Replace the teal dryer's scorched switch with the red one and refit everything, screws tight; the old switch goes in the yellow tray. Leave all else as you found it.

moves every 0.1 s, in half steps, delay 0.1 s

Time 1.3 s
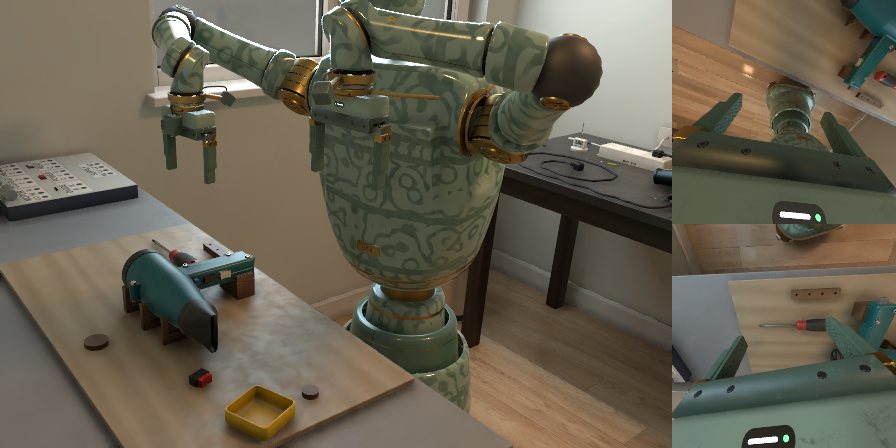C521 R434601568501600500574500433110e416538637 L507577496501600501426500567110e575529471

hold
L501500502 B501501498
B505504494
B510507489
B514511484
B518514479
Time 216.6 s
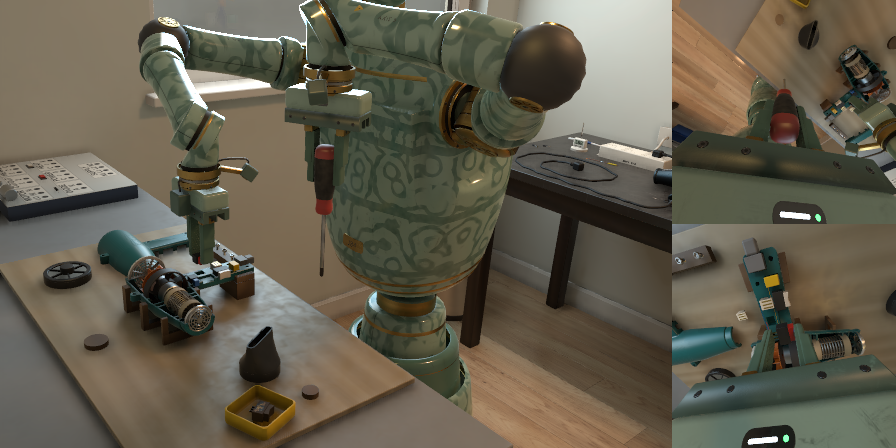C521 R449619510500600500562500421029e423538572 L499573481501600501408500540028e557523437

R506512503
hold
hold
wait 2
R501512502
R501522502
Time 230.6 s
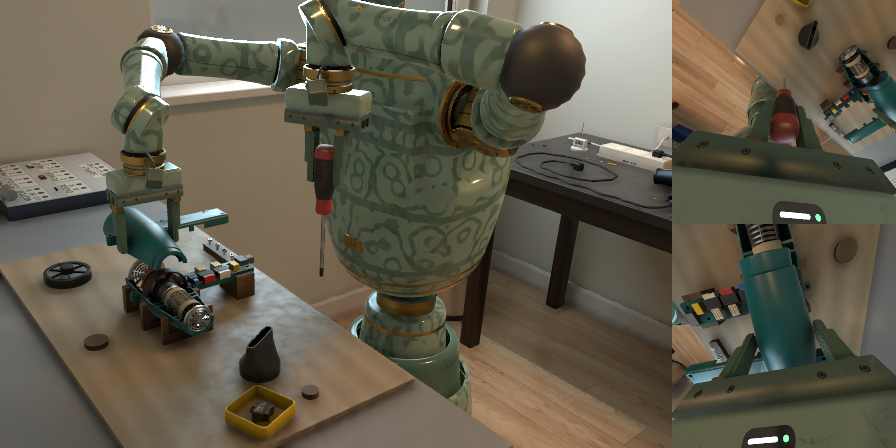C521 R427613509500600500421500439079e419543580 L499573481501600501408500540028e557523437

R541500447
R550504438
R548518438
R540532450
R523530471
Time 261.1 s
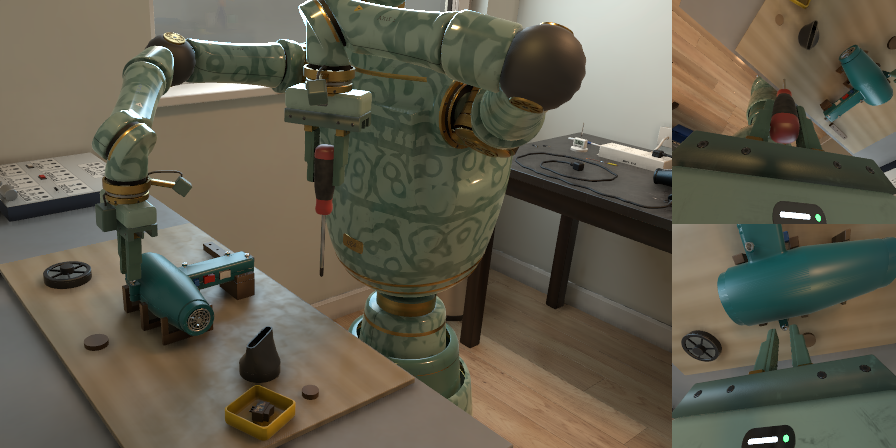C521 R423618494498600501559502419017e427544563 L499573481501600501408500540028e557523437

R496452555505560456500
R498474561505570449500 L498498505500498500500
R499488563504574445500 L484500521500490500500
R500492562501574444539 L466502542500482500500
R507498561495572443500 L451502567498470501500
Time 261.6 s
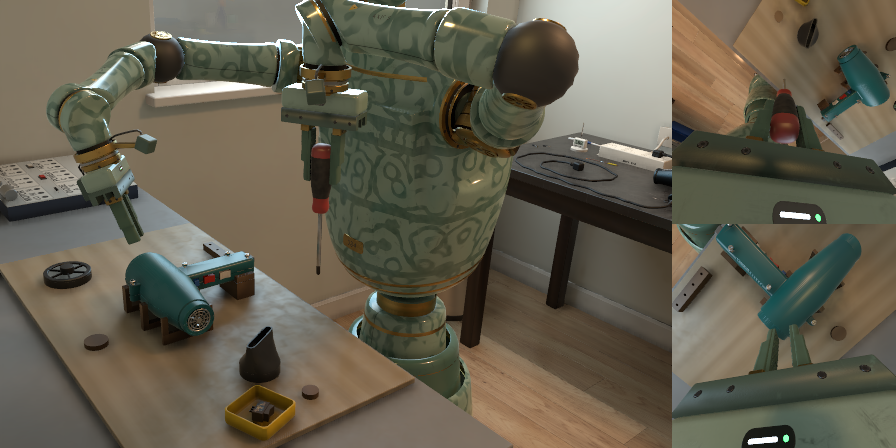C521 R423609509539592493500492400017e419546579 L497574484501600501406500535028e555522438

R512506558490572441500 L440504585498462501500e414442555
R518512556481570442500 L432506591501458502500e415426578
R521516553474566446500 L429506590501458502500e420428591
R520516544474558455500 L431510589499454503500e424440598
R517514534479546466500 L435516585499454503500e431454598
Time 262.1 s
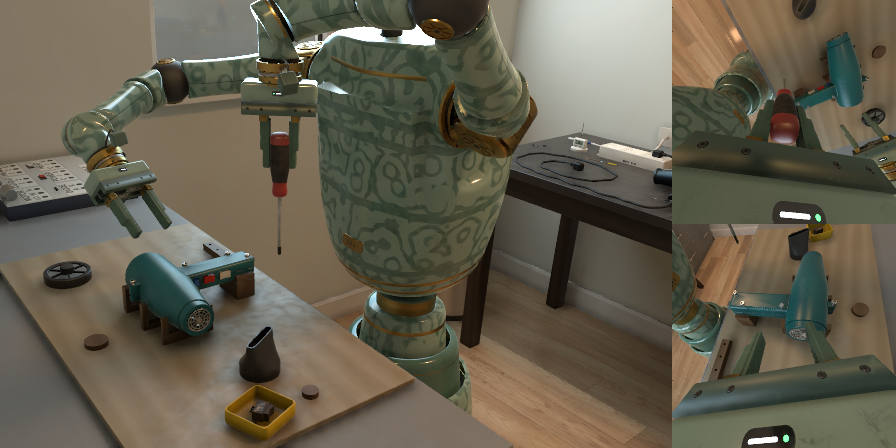C521 R426612524561559447437496423056e415563616 L480576507501600500400501499028e533506455

R511512524485532477500 L445520570502458503500e450456599
R507508517488520484500 L458522551502462503500e469458596
R507504508493510492500 L471520535501470502500e481470577
L482516521501480502500e488482553
L491508508501490502500
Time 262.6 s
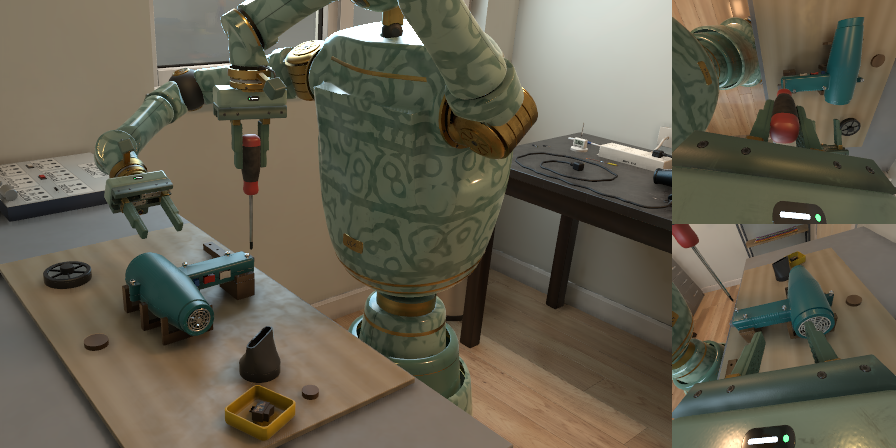C521 R428614528555542428421500439056e421571633 L468582522501600500406501465028e520496480

L498500501
hold
hold
hold
L500504504
L497510506498502501500
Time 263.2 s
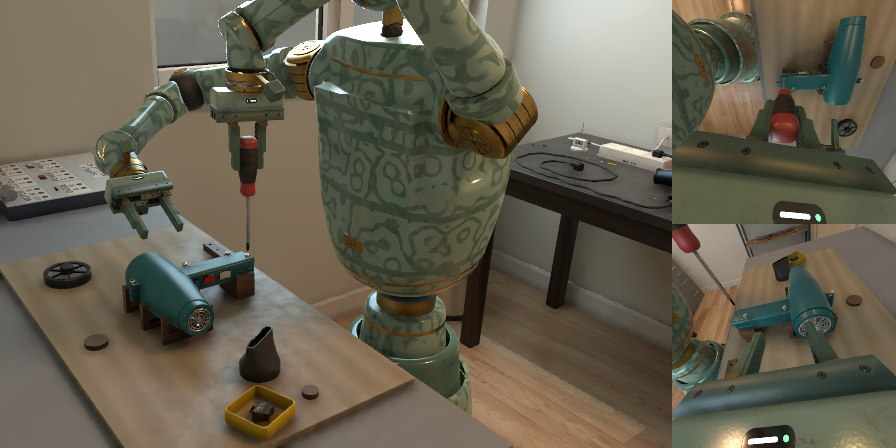C521 R429614528555543428421500439056e421571633 L467582522500600500407500463028e520495483

L497514504
L501514502
L503508501
L502506499500500500500
hold
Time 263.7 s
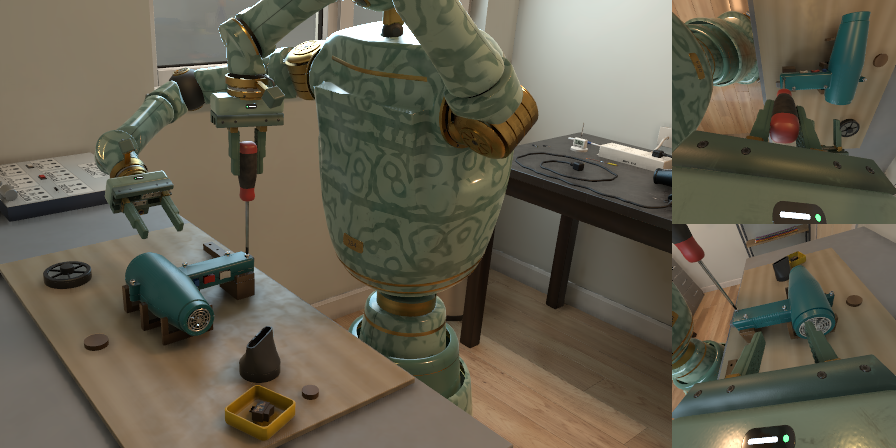C521 R429614528555543428421499439056e421571633 L467585523500600500407500464028e518495484

hold
L500506500500548500500
L502508499499594498500
L502508499499612498500
L501508497500614500500
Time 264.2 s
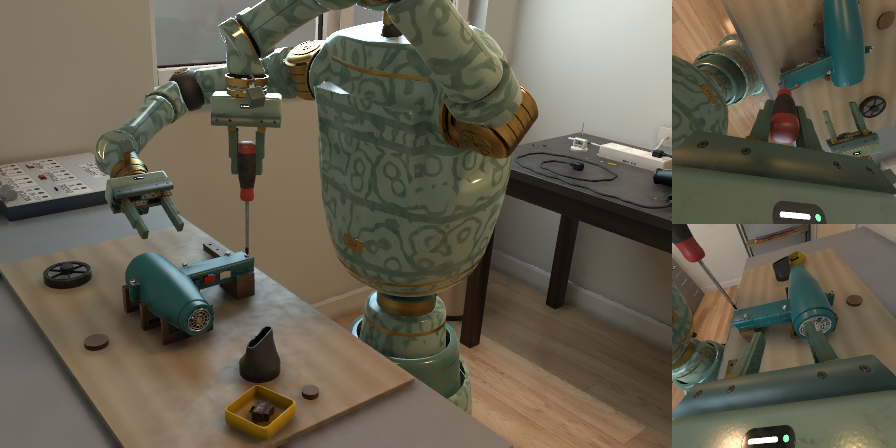C521 R429614528555543428421500439056e421571633 L467585524500600499400500507028e516499479

L501506497500616500500
L499506498500616500500
L499506498500614500500
L499506498500616500500
L500506500500614500500
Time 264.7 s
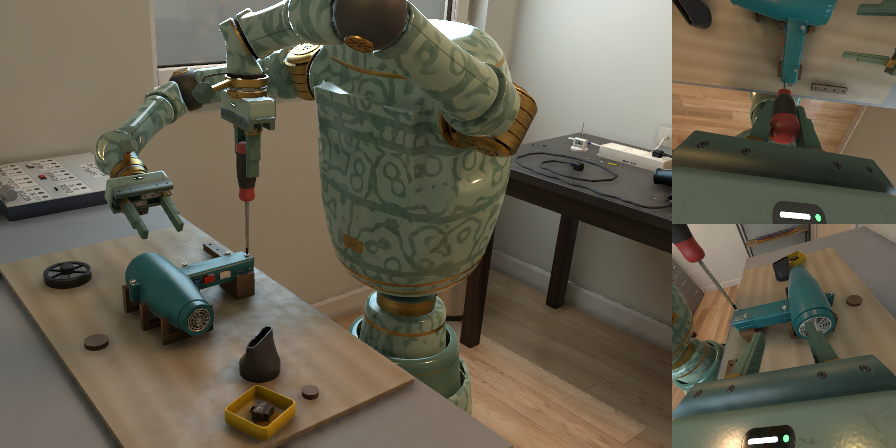C521 R429614528555543428421500439056e421571633 L467585523501600500458501591028e511513468

L500504500500616500500
L500504500500616500500
L499504498502616499500
L499504498502616499500
L500502500502614499500e485568486
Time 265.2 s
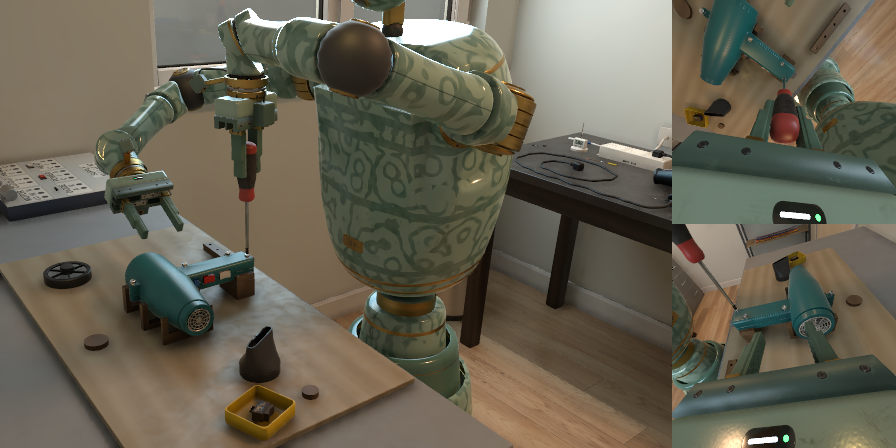C521 R429614528555543428421500439056e421571633 L467585523501600499559500580028e507526463

L500502500500616500500
L498502501502616499500
L498502501502614499500
L501502502502614499500e488560502
L501502502502614499500
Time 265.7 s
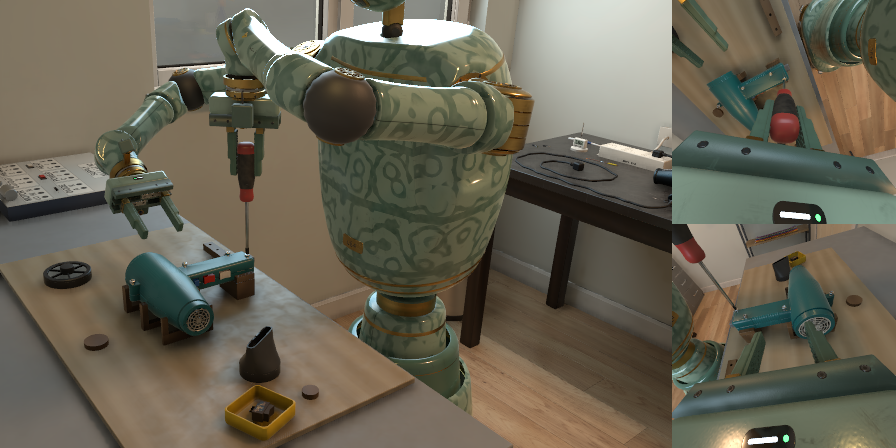C521 R429614528555543428421500439056e421571633 L467585523500600499599499486028e503541462

L500502500502614499500e493542504
L500502500502612499500e497522502
L501502502502608499500e498510501
L501502502500578500500
L501500502500544500500e500500500
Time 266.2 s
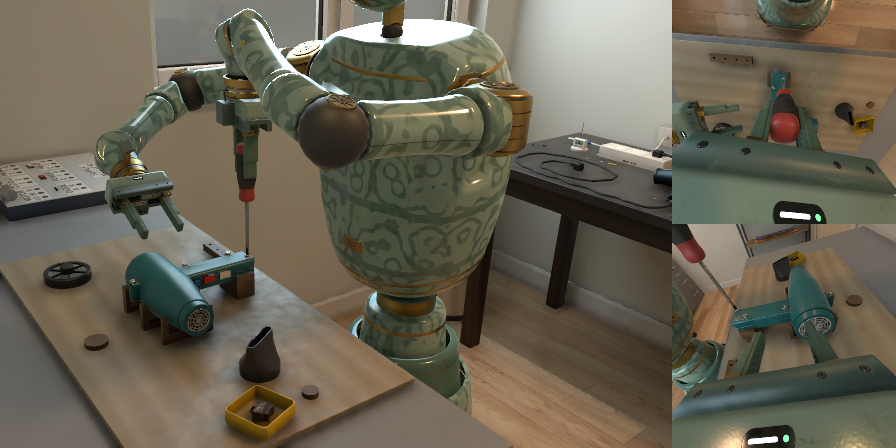C521 R429614528555543428421500439056e421571633 L466585523500600500541500409028e501549463

L501490502500520500500
L501480502e505470497
L501482502
hold
hold
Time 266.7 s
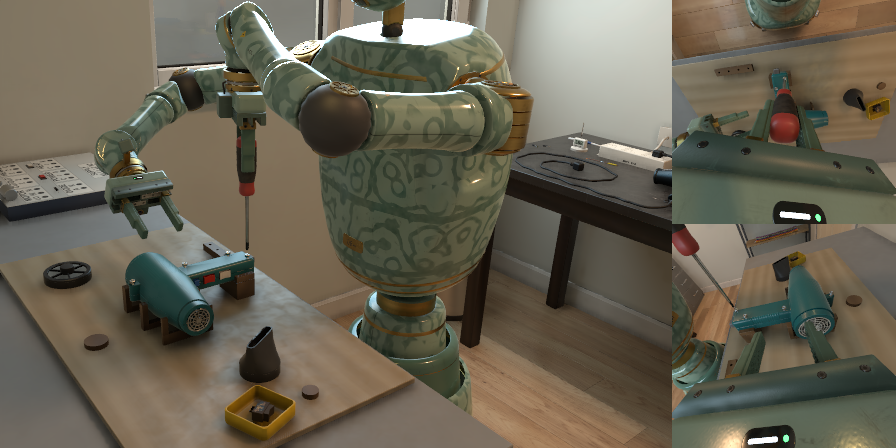C521 R429614528555543428421499439056e421571633 L466582523500600500528500404028e502545463

hold
L502498499
R501498502
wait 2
L500502500500452500500
L502506499500404500500
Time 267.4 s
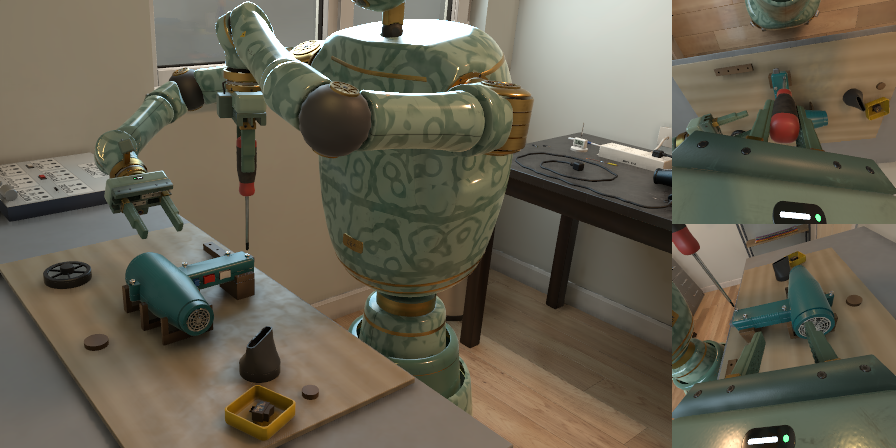C521 R428614528555543428421500439056e421571633 L466582523500600500528500404028e502545463

L502502499501388502500e513454495
L502500499501386502500
L503498501501386502500
L503498501501388502500
L503498501501386502500e514452508
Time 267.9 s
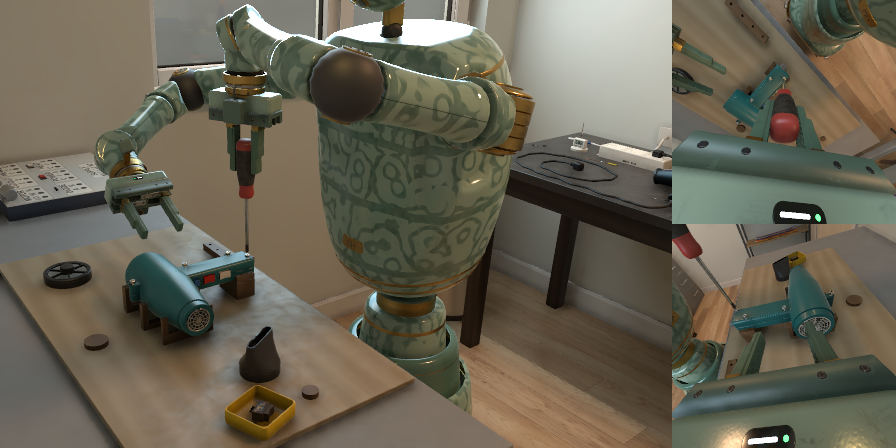C521 R428614528555543428421500439056e421571633 L467583523500600500596500471028e505532462

Re498494497 L503498501501386502500
L503498501501386502500
L504498503501388502500
L504500503503388501500
L501498502503386501500
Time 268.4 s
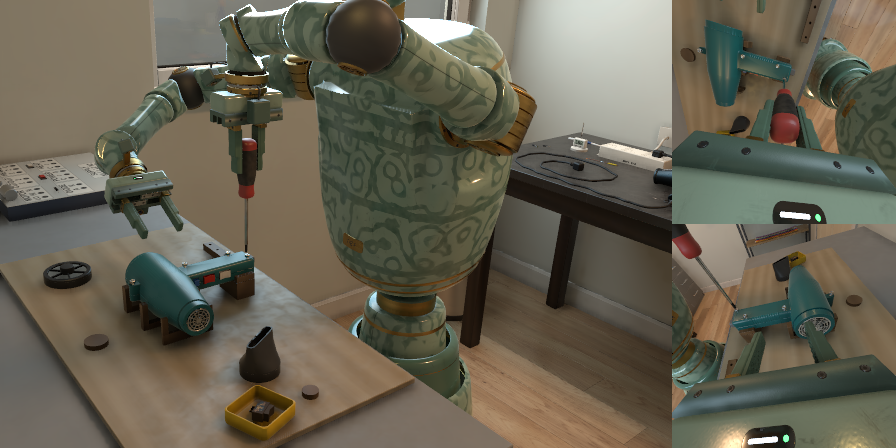C521 R429614528555543428421500439056e421570633 L467584523500600499571501570028e510518465

L501498502500386500500
L501498502500388500500
L502498503501386502500
L501498502501388502500e515464531
L500498500501388502500e507482517
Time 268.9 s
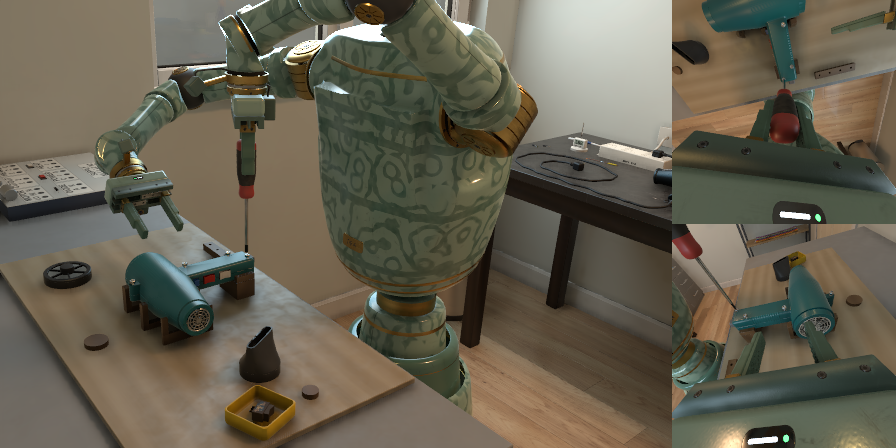C521 R429614528555543428421500439056e421570633 L467584523500600500472500596028e515504474

L500498500501386502500e503494505
L500500500501386502500
L501500502501388502500
L501498502501386502500e512472534
L501500502501392502500
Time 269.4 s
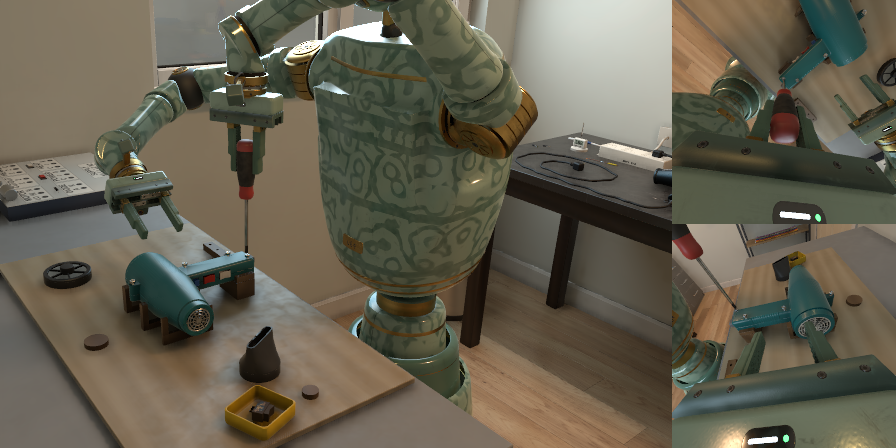C521 R428614528555543428421500439056e421570633 L467584523500600500403500522028e517497481

L500506500501424502500
L500510500500462500500
L502508499500486500500
L502504499
hold
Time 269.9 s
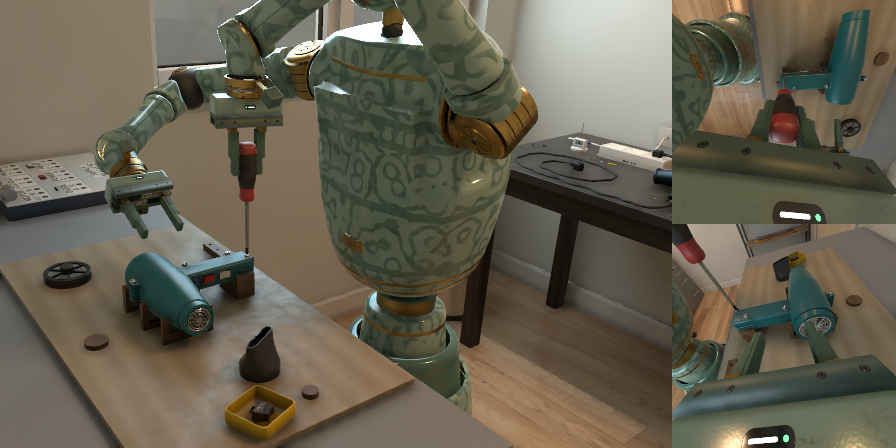C521 R429614529555543428421500439056e421570633 L467585523500600500407500464028e518494487

L500504500
L500504500500510500500
L500506500500550500500
L500506500500596500500
L500506500499618498500
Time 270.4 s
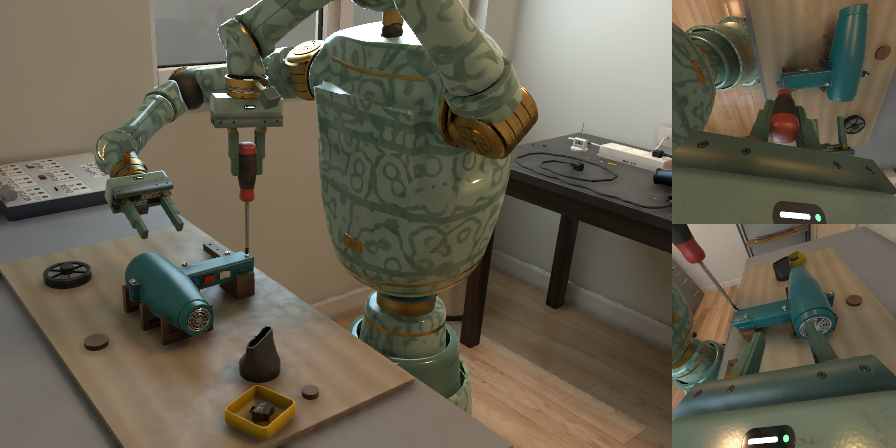C521 R429614529555543428421500439056e421570633 L467585524500600499402500478028e518495485

L502506499499622498500
L502506499500622500500
L501506497502622499500
L498506497502622499500
L499506498502622499500
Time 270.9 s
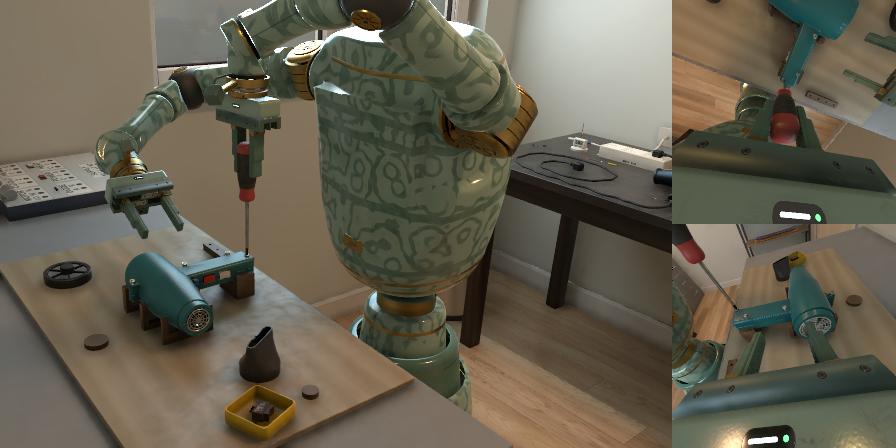C521 R429614528555543428421500439056e421570633 L467585524500600499436501577028e512508472

L499506498500622500500
L499508498500622500500
L497508499502620499500
L497508499502622499500e483572478
L497508499502622499500e484572479
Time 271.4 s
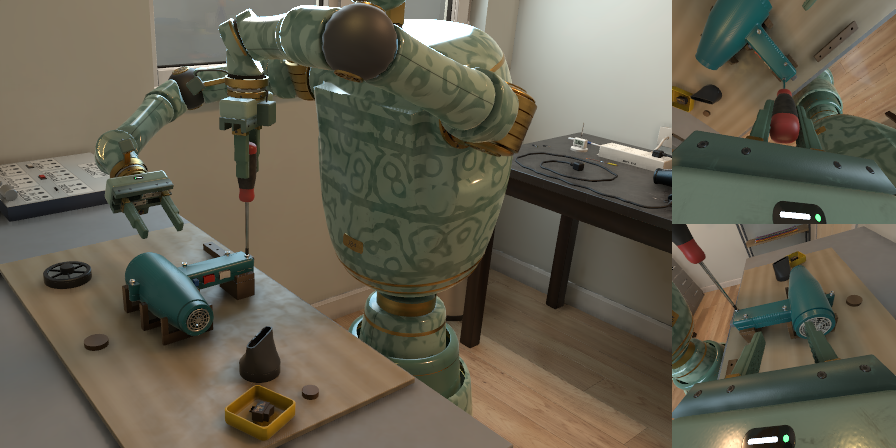C521 R429614528555543428421499439056e421570633 L467585523501600499541501591028e508523465

L499508498503624501500e486572483
L499508498503622501500e488572486
L497508499502622499500e485570494
L497508499502622499500e486570499
L497508499502622499500e488568500
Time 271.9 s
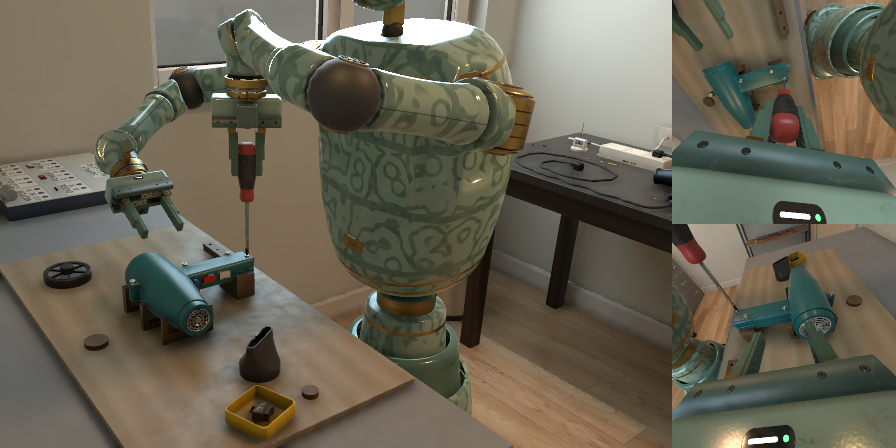C521 R429614528555543428421500439056e421570633 L467585523500600498600500502028e503539462

L497508499502622499500
L498508501502622499500e495542503
L500508500502622499500e498528501
L500508500502622499500e501520497
L500508500501622497500e501512497
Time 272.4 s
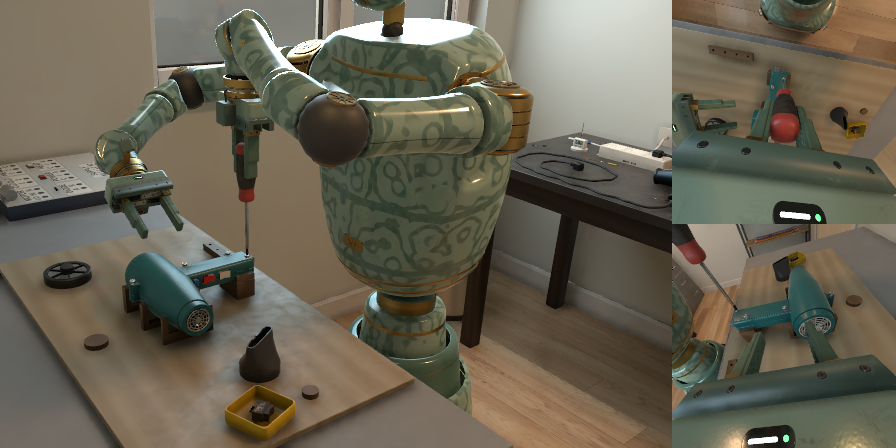C521 R429614528555543428421499439056e421570633 L466585523500600499546499411028e501549463

L498508501501622497500e498508501
L500508500499622498500e501508497
L500508500500622500500e501508497
L499508498500622500500e500508500
L499508498499614498500e500510500
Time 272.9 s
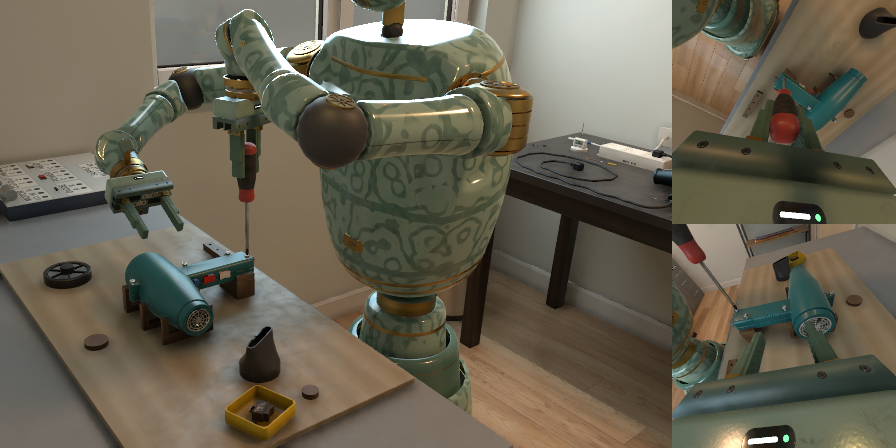C521 R429614529555543428421500439056e421570633 L466585524500600500440500420028e501549463

L499508498500582500500e500512500
L499506498500548500500e498514501
L499496498500522500500
L499486498
L500486500
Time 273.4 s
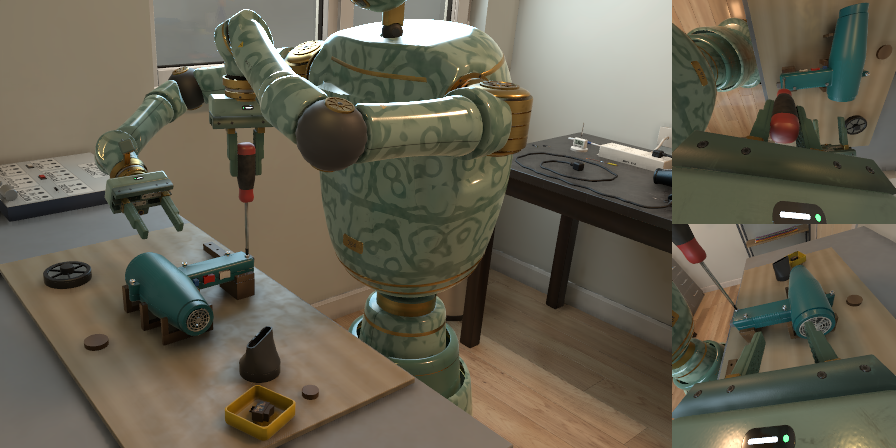C521 R429614528555543428421500439056e421570633 L466585524501600500404501472028e501551464

hold
hold
hold
hold
hold
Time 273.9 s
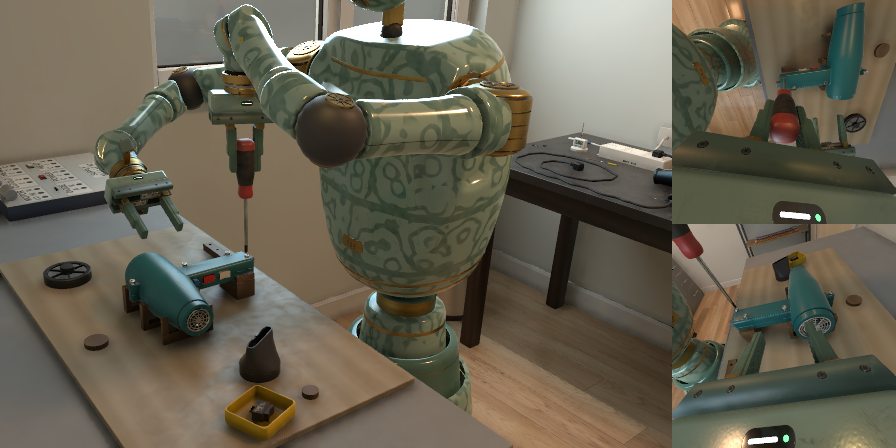C521 R428614528555543428421500439056e421570633 L466583523500600500404500472028e501549464

L500498500501454502500
L499496498501406502500
L499496498499390503500
L501498497501390502500
L502498499501390502500e514454497
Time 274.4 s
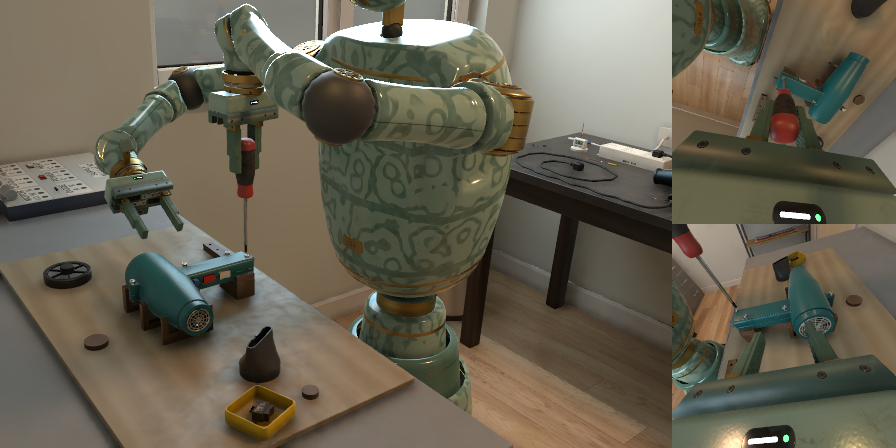C521 R429614528555543428421500439056e421570633 L466583523500600499441499420028e503541462

L502498499500388500500
L502498499500390500500
L502498499501388502500
L502498499501388502500
L503498501501390502500
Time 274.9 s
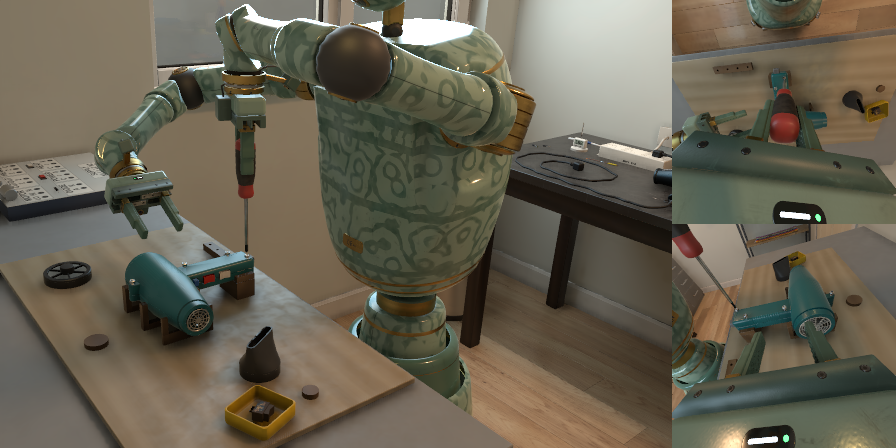C521 R428614528555543428421500439056e421570633 L466583523500600500540500409028e507527463

L503498501501390502500
L503498501500388500500
L503498501500390500500
L503498501501388502500
L503498501501388502500
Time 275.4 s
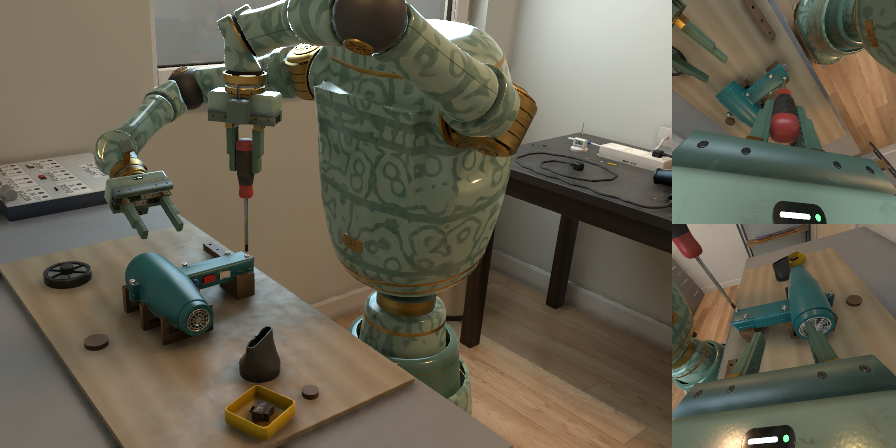C521 R428614528555543428421500439056e421570633 L466583523500600500599500489028e511513468

L503498501501390502500e520446539
L501498502501390502500
L501498502501390502500e510472526
L501500502502390499500e503492510
L503500501502390499500e497504499
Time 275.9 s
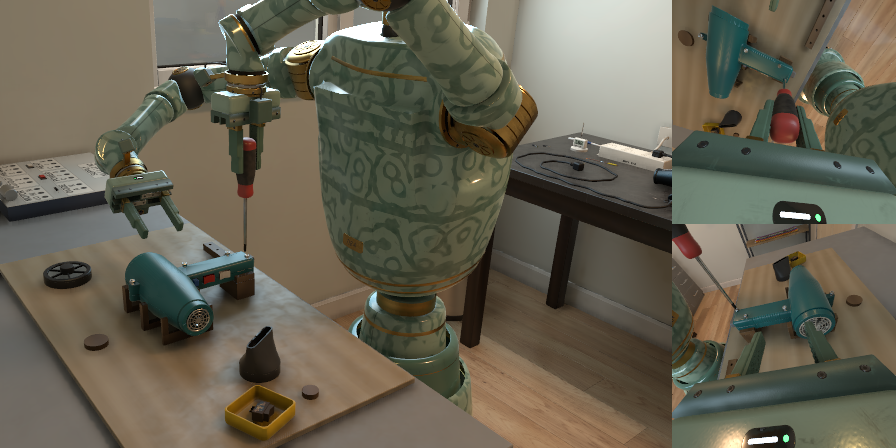C521 R429614529555543428421500439056e421570633 L467584523500600500559501581028e516501476

L501498502501390502500e498504497
L501498502501390502500e500500500
L501500502501388502500e499498503
L500500500501388502500e497502499
L500500500503390501500e497502499
